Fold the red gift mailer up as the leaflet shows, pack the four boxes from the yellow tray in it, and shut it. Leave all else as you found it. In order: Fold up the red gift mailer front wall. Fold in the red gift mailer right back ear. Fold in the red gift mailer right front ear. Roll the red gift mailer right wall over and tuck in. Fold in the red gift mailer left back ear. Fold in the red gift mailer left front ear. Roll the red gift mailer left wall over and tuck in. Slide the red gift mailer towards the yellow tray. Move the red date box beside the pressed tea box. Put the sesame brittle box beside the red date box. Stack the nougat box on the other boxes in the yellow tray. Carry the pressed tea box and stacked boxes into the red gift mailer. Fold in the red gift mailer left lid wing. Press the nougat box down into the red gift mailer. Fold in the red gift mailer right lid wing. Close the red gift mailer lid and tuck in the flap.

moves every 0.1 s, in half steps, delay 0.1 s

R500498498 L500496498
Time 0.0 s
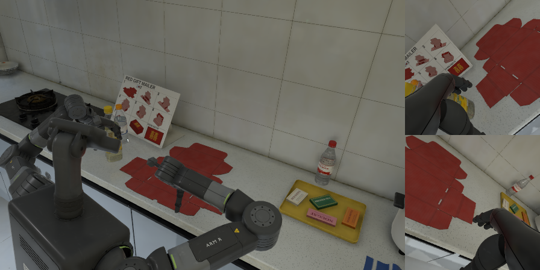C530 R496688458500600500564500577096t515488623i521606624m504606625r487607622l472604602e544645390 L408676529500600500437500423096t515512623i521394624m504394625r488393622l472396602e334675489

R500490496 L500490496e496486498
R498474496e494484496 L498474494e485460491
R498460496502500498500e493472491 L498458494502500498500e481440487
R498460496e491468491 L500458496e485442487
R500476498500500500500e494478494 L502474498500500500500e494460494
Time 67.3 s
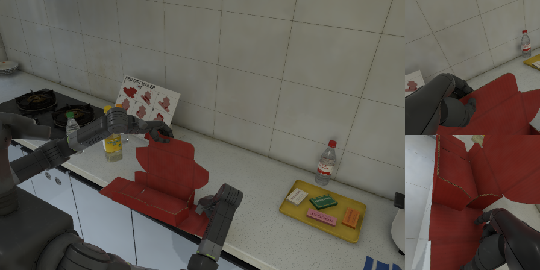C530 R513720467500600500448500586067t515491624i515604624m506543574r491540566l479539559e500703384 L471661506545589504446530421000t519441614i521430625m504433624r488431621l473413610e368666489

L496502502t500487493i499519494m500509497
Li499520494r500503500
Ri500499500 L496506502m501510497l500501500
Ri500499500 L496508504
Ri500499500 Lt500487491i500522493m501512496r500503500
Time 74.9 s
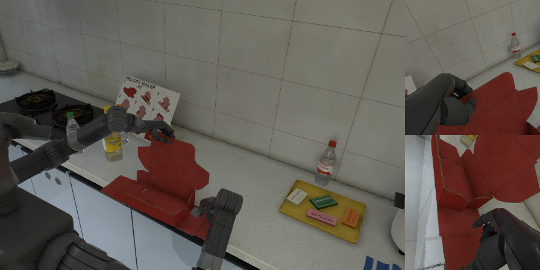C530 R514710453498600506461494592063t516492624i516596626m506543574r491540566l479539559e501706372 L472661506545589500439531427000t518440615i520429625m504434624r488435621l473417610e367667489

R533502404527506512500i500502499e469532407 Lr500502500
R542514417531498510500e465528427 Lt495484488r500500501
R547524435529488508500 Lr500497501
R546530453529482508500 L498514502
R543532467530480506500
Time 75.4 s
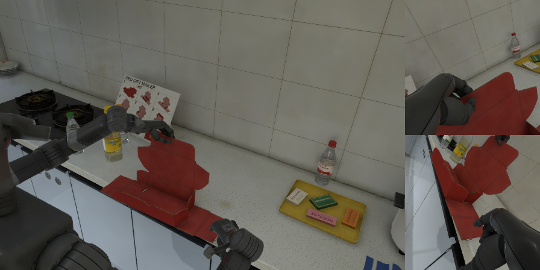C530 R523711432490595530465468588065t515491624i515598626m506543574r491540566l479539559e494714352 L472661506545589500439531427000t518440615i520429625m504434624r487436622l473417610e367667489

R536536475530480506500 Lr500501499
R527536484530482504500
R514540495532486504500 Lr500503499
R506546504534492507500
R499554510535494509500
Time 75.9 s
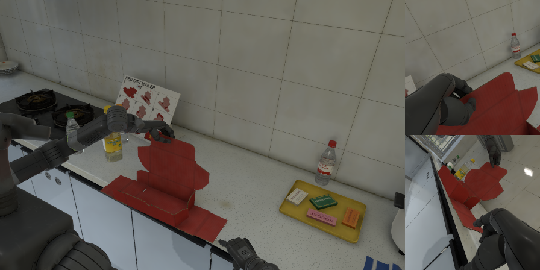C530 R531720427478582553454443568065t515491624i515598626m506543574r491540566l479539559e492716352 L472661506545589500439531427000t518440615i520429625m504434624r487436621l473417610e367667489

R495558516535496509500 Lr500499500
R490560521531498508500
R484560527525498508500
R473552534518498505500 Li501520494r500503499
R461532539
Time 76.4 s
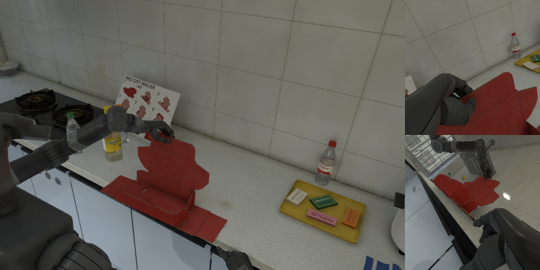C530 R530735432470561574458422547065t515491624i515598626m506543574r491540566l479539559e487719360 L472661506545589500439531427000t518440615i520429625m504434624r487436621l473417610e367667489

R459506535502500500500
R475474518 Li500521494r500500501
R490450505498500498500
R496436502496498498500 L498512502t494484488r500499501
R494428506492496497500 Li499520494r500498500
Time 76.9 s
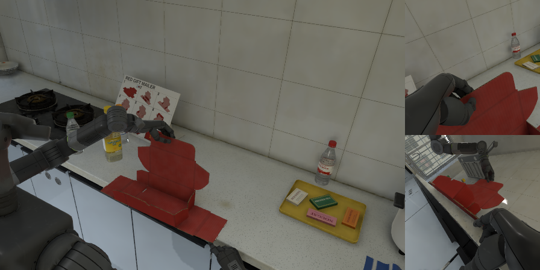C530 R523733439469558575458421544065t515491624i515598626m506543574r491540566l479539559e482722363 L472661506545589500439531427000t519440615i521429625m504434624r487437622l473417610e367667489

R491422509488494497500i500506498
R487420517482494495500i499507498 L498512500
R482420527478490494500i499508498 Lr501502499
R479420535473486492500i499507497 Lr501504499
R479426541471486490500i500505498
